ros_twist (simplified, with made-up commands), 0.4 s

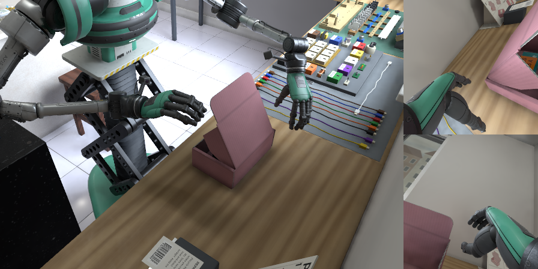R 449 -147 999, 84 34 -41, 46 -8 88, 45, tips 15 17 125, 21 77 126, 4 77 125, -12 77 121, -28 79 109. L 568 180 856, -14 -12 -98, -82 58 4, 96, tips 15 12 123, 21 -101 126, 4 -107 125, -13 -107 122, -28 -104 102. Base. Camera 846 -684 1535, -43 61 -67, 81 59 2

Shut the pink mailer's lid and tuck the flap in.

right_twist: {linear: {x: 0.000, y: 0.000, z: 0.000}, angular: {x: 0.00, y: 0.00, z: 0.00}}
right_gripper: {position: 0.045}
right_thumb: {thumb_x: 0.000, thumb_y: 0.000, thumb_z: 0.000}
right_index: {index_x: 0.000, index_y: 0.000, index_z: 0.000}
right_middle: {middle_x: 0.000, middle_y: 0.000, middle_z: 0.000}
right_ring: {ring_x: 0.000, ring_y: 0.000, ring_z: 0.000}
right_little: {little_x: 0.000, little_y: 0.000, little_z: 0.000}
left_twist: {linear: {x: 0.036, y: -0.096, z: -0.038}, angular: {x: -0.14, y: 0.17, z: -0.82}}
left_gripper: {position: 0.095}
left_thumb: {thumb_x: 0.000, thumb_y: 0.000, thumb_z: 0.000}
left_index: {index_x: 0.000, index_y: 0.000, index_z: 0.000}
left_middle: {middle_x: 0.000, middle_y: 0.000, middle_z: 0.000}
left_ring: {ring_x: 0.000, ring_y: 0.000, ring_z: 0.000}
left_little: {little_x: 0.000, little_y: 0.000, little_z: 0.000}
cmd_vel: {linear: {x: 0.000, y: 0.000}, angular: {z: 0.000}}
